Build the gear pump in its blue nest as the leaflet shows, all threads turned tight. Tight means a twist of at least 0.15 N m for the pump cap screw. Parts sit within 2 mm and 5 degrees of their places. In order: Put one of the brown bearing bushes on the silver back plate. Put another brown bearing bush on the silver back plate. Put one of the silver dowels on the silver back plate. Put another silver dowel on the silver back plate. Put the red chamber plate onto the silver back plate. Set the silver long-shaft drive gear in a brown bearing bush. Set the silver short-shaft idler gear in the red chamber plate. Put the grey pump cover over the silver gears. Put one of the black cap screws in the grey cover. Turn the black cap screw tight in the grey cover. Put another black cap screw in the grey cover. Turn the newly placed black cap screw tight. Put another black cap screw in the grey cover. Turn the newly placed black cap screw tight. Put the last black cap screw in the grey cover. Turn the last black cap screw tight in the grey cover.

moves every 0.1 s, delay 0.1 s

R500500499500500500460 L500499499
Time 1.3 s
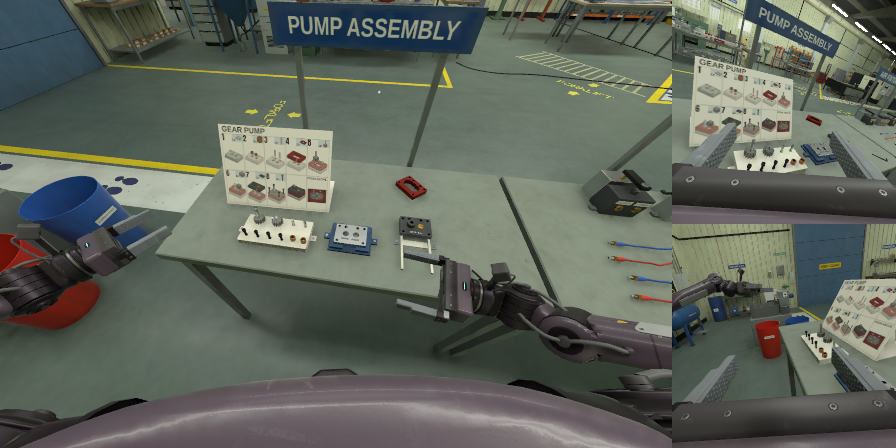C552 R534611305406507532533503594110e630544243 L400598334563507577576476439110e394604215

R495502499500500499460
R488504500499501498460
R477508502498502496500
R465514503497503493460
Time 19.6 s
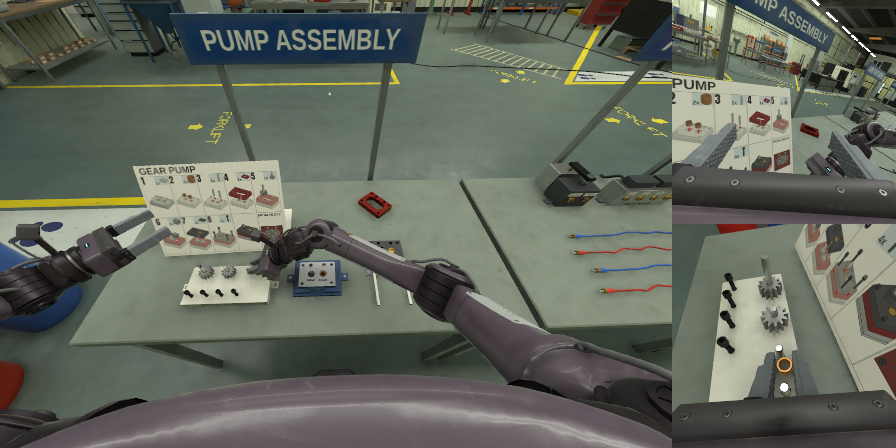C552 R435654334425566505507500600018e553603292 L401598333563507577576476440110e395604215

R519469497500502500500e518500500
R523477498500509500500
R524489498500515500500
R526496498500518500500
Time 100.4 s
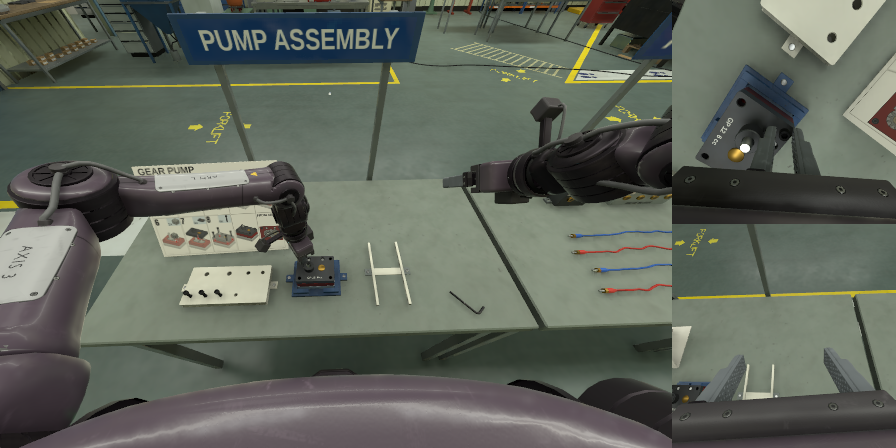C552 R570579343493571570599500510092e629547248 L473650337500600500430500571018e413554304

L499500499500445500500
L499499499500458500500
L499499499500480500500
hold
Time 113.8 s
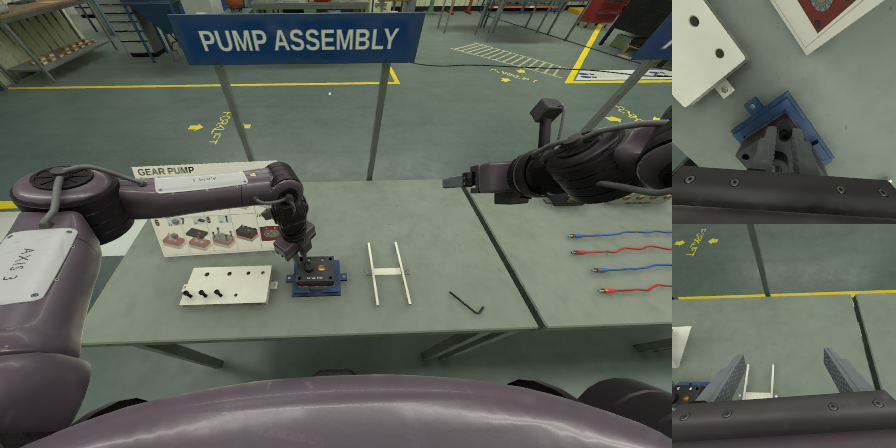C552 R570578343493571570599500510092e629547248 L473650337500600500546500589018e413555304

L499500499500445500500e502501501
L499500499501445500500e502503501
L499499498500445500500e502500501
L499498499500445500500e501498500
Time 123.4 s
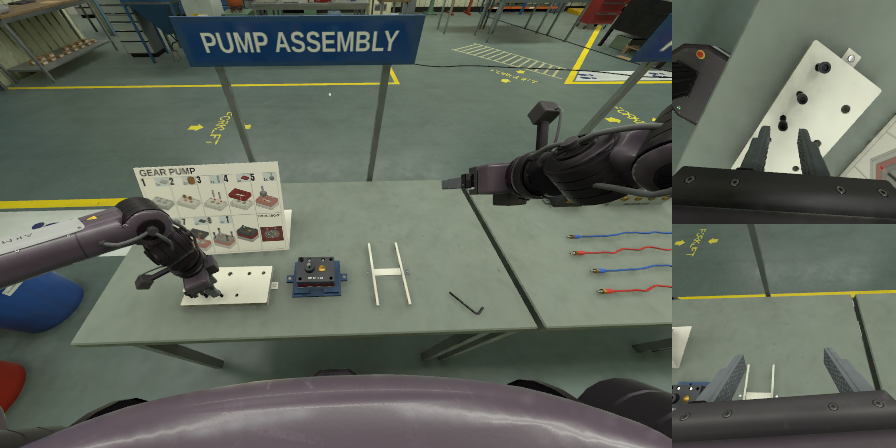C552 R570579343493571570599500510092e629547248 L415651315500600500451500587032e372553262

hold
L500505498500500500492
L499511498
L499514498e502500507
L500513498
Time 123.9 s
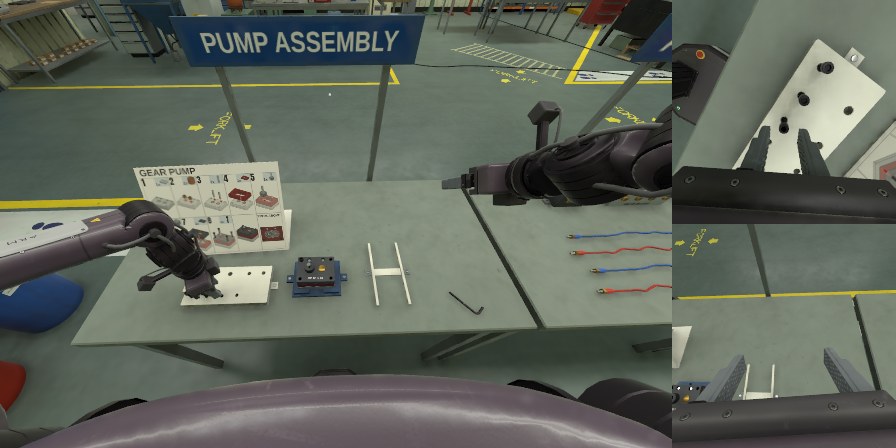C552 R570579343493571570599500510092e629547248 L415655315500600500451500587032e373553264

L500507499
hold
hold
L500499498500500500476
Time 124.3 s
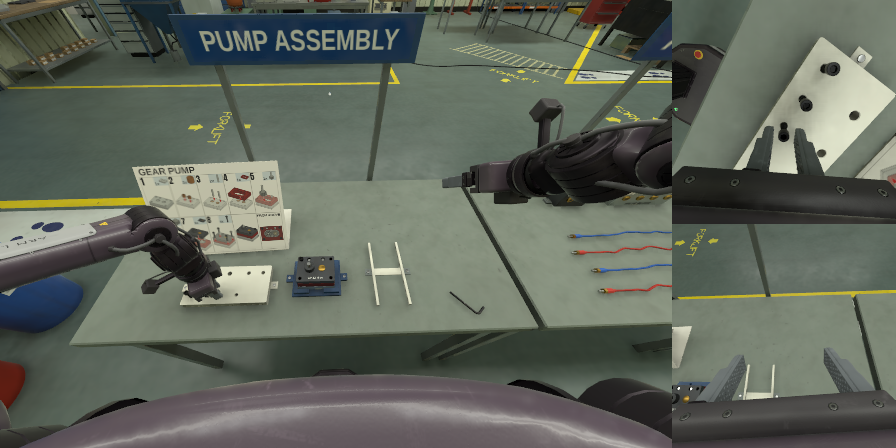C552 R570578343493571570599500510092e629547248 L415657315500600500451500587024e373552264

hold
hold
hold
hold
hold
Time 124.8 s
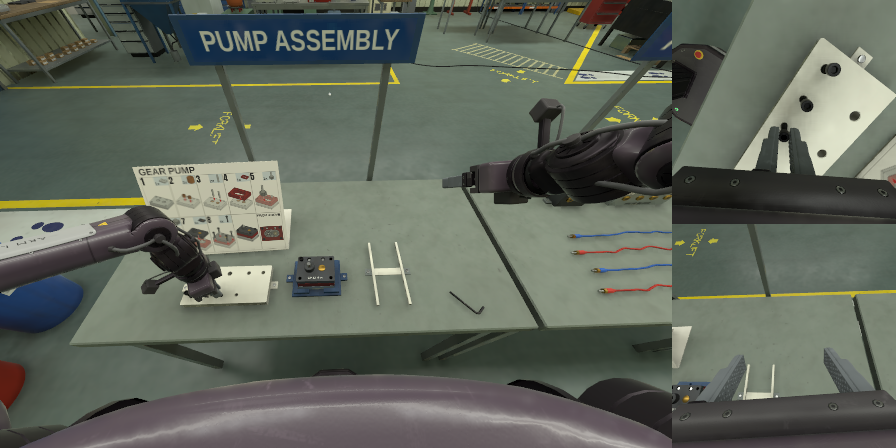C552 R570579343493571570599500510092e629547248 L415657315500600500451500587011e373552264

L500487499
L502475500
L509473501500498500500
L519478501500496500500
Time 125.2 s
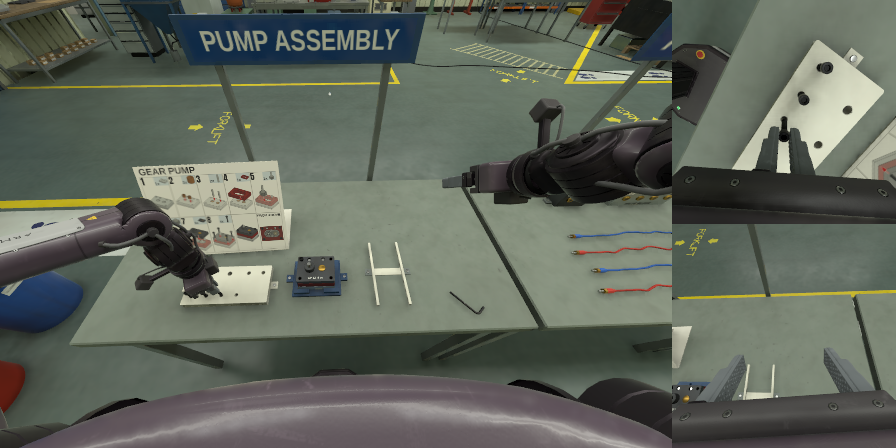C552 R570578343493571570599500510092e629547248 L416649315500600500450500587011e373551263

L534483503500493500500
L545487504500489500500
L551489504500487500500e522495539
L552491504500488500500e525494540
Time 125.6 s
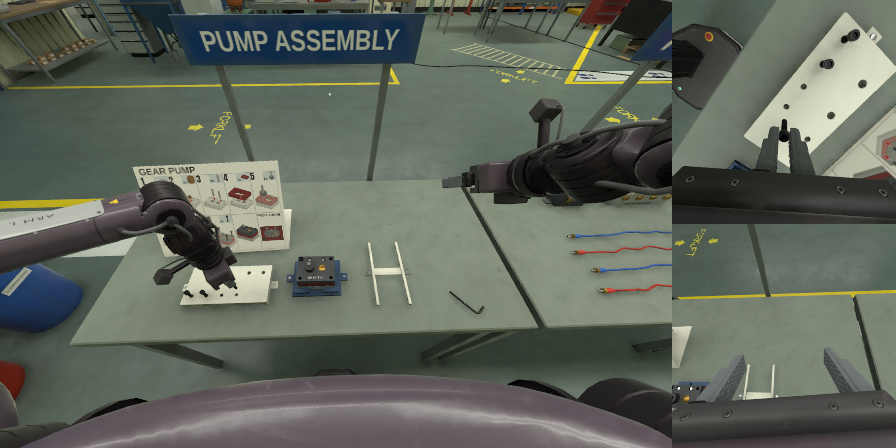C552 R570579343493571570599500510092e629547248 L434643317500600500438500578011e379549275

L551491504500488500500e531489541
L550490504500488500500e534484539
L550490504500488499500e538484536
L551491504500488499500e542484533
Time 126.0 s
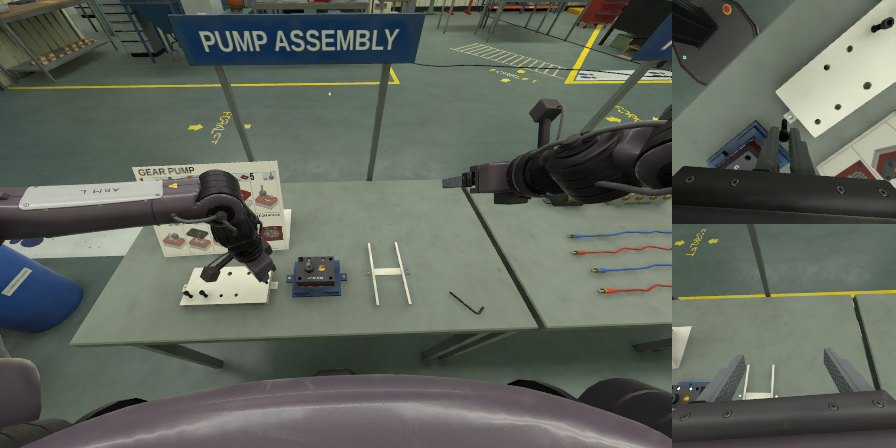C552 R570579343493571570599500510092e629547248 L457639319500600500425500566011e394543292

L550491504500488500500e545485530
L549491504500488500500e542492525
L550491504500488499500e544498522
L549492504500488499500e546492518
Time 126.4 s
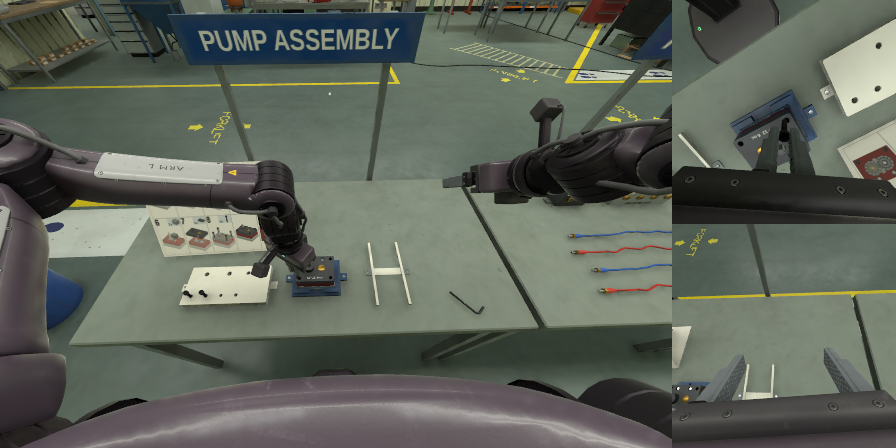C552 R570578343493571570599500510092e629547248 L479635321499600499414500551011e413539303

L545497504500489499500e544494514
L537504503500490500500e537503511
L522510501
L507513500501498499500
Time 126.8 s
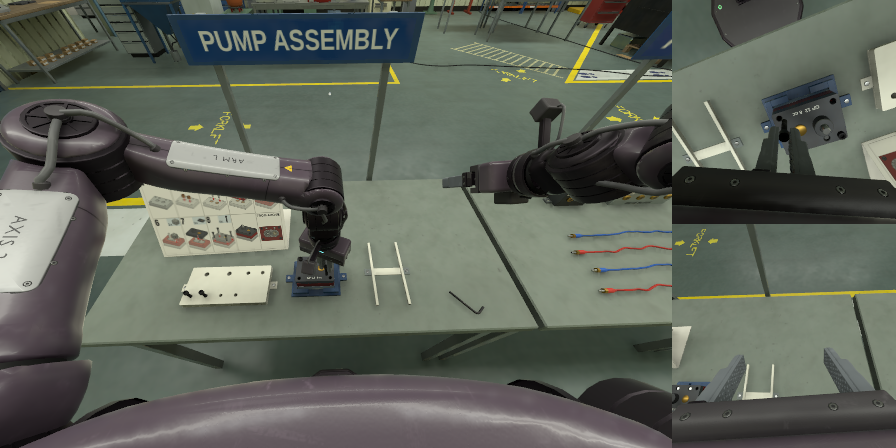C552 R569579343493571570599500510092e628547248 L495637322499600499408500539011e428539308

L499510499
hold
hold
hold
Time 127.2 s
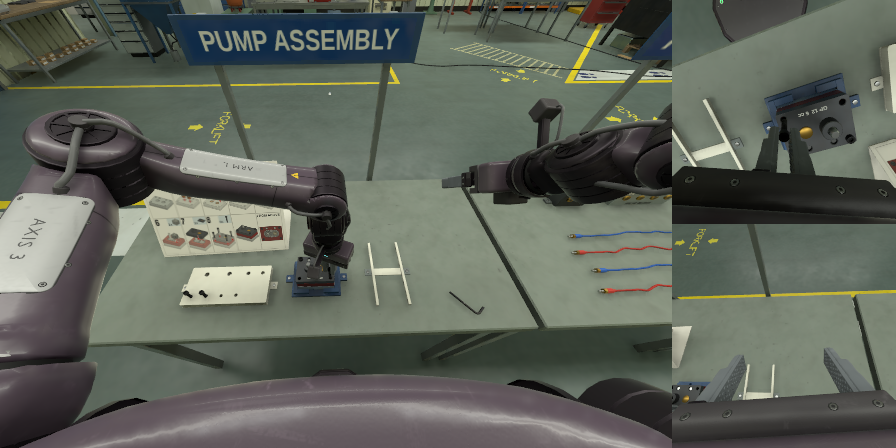C552 R569579343493571570599500510092e629547248 L495639322500600500407500538011e429540308

L501504499
L501509499
L499512499
L498512499
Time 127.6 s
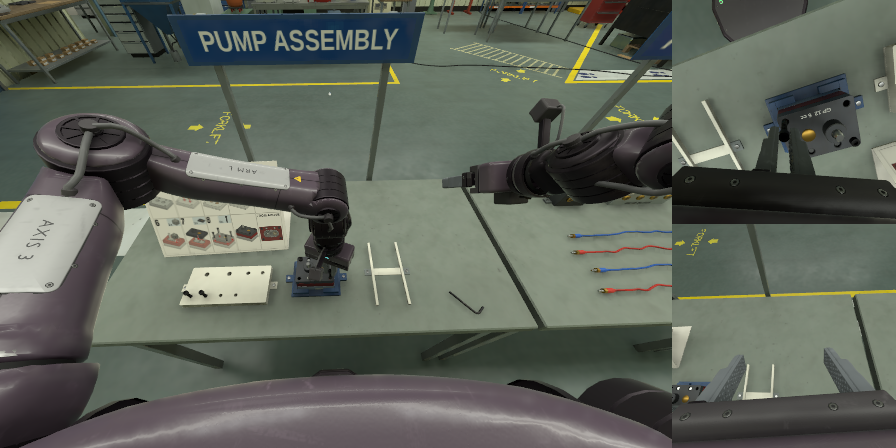C552 R570579343492571570599500510092e629547248 L495643322500600500408500538011e429543309

L499513499
L499513498
L499512499
L499510499
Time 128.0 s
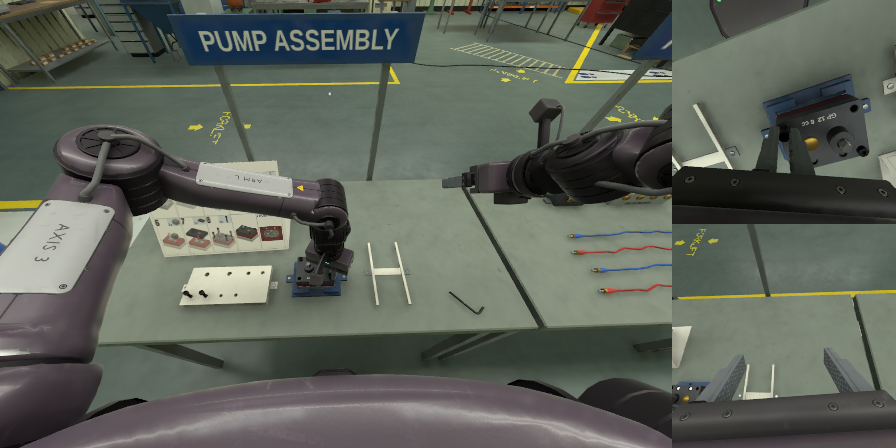C552 R570579343493571570599500510092e629547248 L496649322500600500408500538011e431546309

L499505499
L499501498
hold
hold
L499501498500523500500e508491500
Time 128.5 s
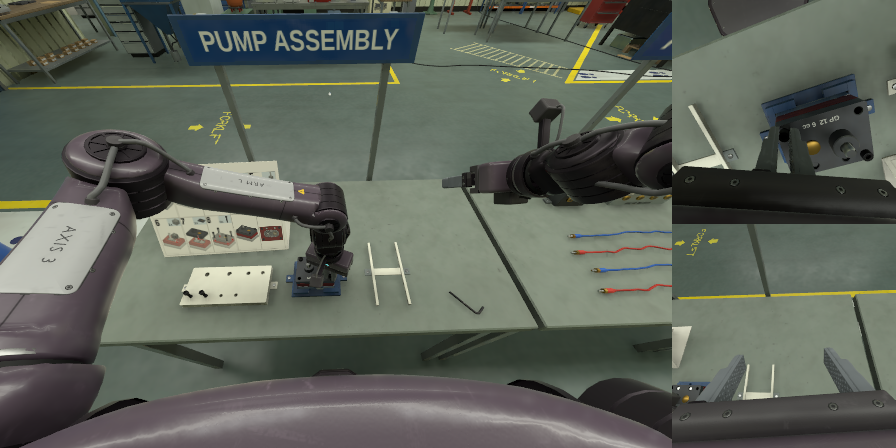C552 R570579343493571570599500510092e629547248 L496650322500600500408500538011e431547309

L499501498500547500500
L499501498500555500500
L499501498500555500500e512486500
L500501498500555500500
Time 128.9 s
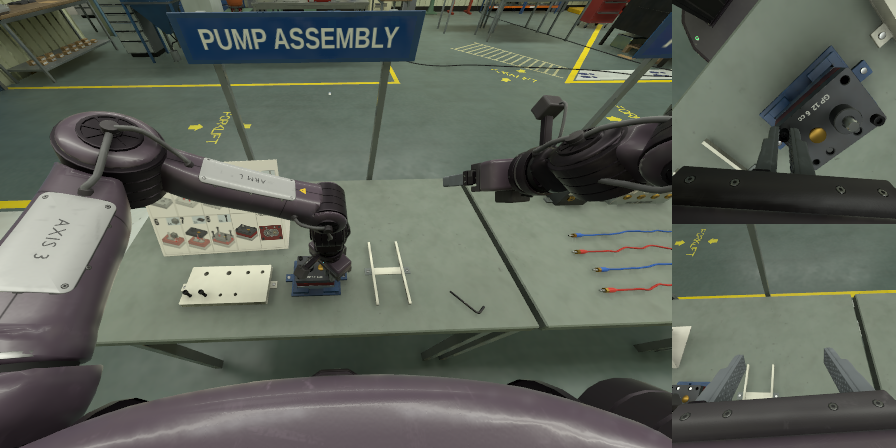C552 R570578343493571570599500510092e629546248 L496649323500600500450500586011e434539309

L500501498500556500500e513485499
L500500498500556500500
L500500498500555500500e515483497
L500500498500555500500
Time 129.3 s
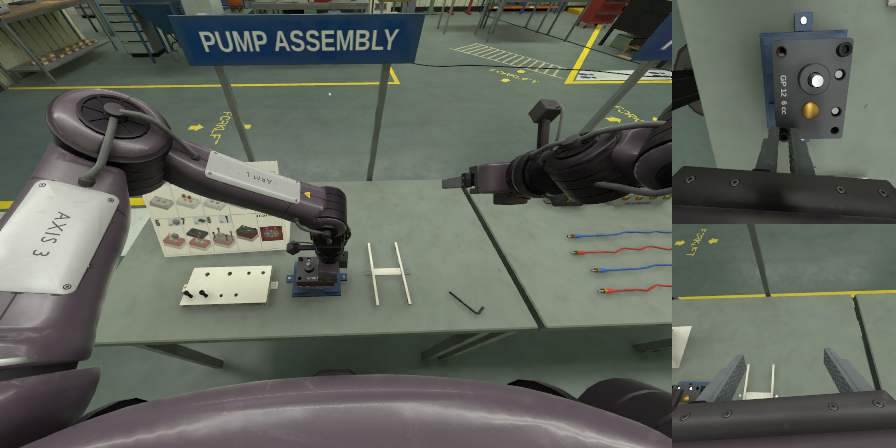C552 R570579343493571570599500510092e629547248 L496650323500600500531500595011e440533308

L500500498500555500500e509493498
L500500498500555500500e500504501
L500500498500555500500e499504501
L500500498499555499500e502500500
